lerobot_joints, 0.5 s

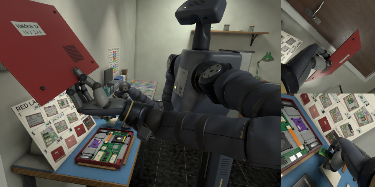R joints 2 12 4 125 19 -89 -6, 461 -245 59, 1 0 -100, 98 20 1, 15, tips 17 26 107, 17 66 108, 6 45 63, -10 42 56, -22 41 51. L joints 47 90 -67 139 -55 -55 -60, 482 321 443, 49 -14 86, -86 3 50, 0, tips 16 -41 124, 21 -53 125, 8 -51 125, -11 -48 118, -28 -53 108. Torso joints 708. Base. Camera 376 724 522, -11 -95 -29, -99 10 4
{"right_j1.pos": 1.6, "right_j2.pos": 12.5, "right_j3.pos": 3.9, "right_j4.pos": 124.8, "right_j5.pos": 19.4, "right_j6.pos": -89.1, "right_j7.pos": -5.6, "right_grip.pos": 15, "right_thumb_x.pos": 17.2, "right_thumb_y.pos": 25.8, "right_thumb_z.pos": 107.0, "right_index_x.pos": 17.4, "right_index_y.pos": 66.2, "right_index_z.pos": 108.1, "right_middle_x.pos": 6.4, "right_middle_y.pos": 45.0, "right_middle_z.pos": 62.9, "right_ring_x.pos": -9.8, "right_ring_y.pos": 42.3, "right_ring_z.pos": 56.5, "right_little_x.pos": -21.7, "right_little_y.pos": 41.1, "right_little_z.pos": 51.4, "left_j1.pos": 47.3, "left_j2.pos": 90.4, "left_j3.pos": -66.8, "left_j4.pos": 139.1, "left_j5.pos": -54.8, "left_j6.pos": -54.8, "left_j7.pos": -60.4, "left_grip.pos": 0, "left_thumb_x.pos": 16.3, "left_thumb_y.pos": -41.0, "left_thumb_z.pos": 123.7, "left_index_x.pos": 21.4, "left_index_y.pos": -53.2, "left_index_z.pos": 124.7, "left_middle_x.pos": 7.7, "left_middle_y.pos": -51.3, "left_middle_z.pos": 125.2, "left_ring_x.pos": -11.3, "left_ring_y.pos": -48.5, "left_ring_z.pos": 117.9, "left_little_x.pos": -27.5, "left_little_y.pos": -53.2, "left_little_z.pos": 108.2, "t1.pos": 707.8, "forward.pos": 0.0, "left.pos": 0.0, "turn_left.pos": 0.0}

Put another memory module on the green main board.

{"right_j1.pos": 9.5, "right_j2.pos": 11.5, "right_j3.pos": -25.9, "right_j4.pos": 123.0, "right_j5.pos": -2.4, "right_j6.pos": -93.0, "right_j7.pos": 28.1, "right_grip.pos": 0, "right_thumb_x.pos": 17.0, "right_thumb_y.pos": 29.4, "right_thumb_z.pos": 105.3, "right_index_x.pos": 18.4, "right_index_y.pos": 60.2, "right_index_z.pos": 105.7, "right_middle_x.pos": 6.4, "right_middle_y.pos": 45.0, "right_middle_z.pos": 62.8, "right_ring_x.pos": -9.9, "right_ring_y.pos": 42.0, "right_ring_z.pos": 56.4, "right_little_x.pos": -21.0, "right_little_y.pos": 40.3, "right_little_z.pos": 52.2, "left_j1.pos": 47.4, "left_j2.pos": 90.4, "left_j3.pos": -66.8, "left_j4.pos": 139.1, "left_j5.pos": -54.9, "left_j6.pos": -54.8, "left_j7.pos": -60.4, "left_grip.pos": 0, "left_thumb_x.pos": 19.5, "left_thumb_y.pos": -79.1, "left_thumb_z.pos": 100.7, "left_index_x.pos": 19.1, "left_index_y.pos": -32.4, "left_index_z.pos": 113.7, "left_middle_x.pos": 4.6, "left_middle_y.pos": -39.6, "left_middle_z.pos": 118.6, "left_ring_x.pos": -11.2, "left_ring_y.pos": -46.9, "left_ring_z.pos": 117.2, "left_little_x.pos": -27.5, "left_little_y.pos": -53.3, "left_little_z.pos": 108.2, "t1.pos": 707.7, "forward.pos": 0.2, "left.pos": 0.0, "turn_left.pos": 0.0}
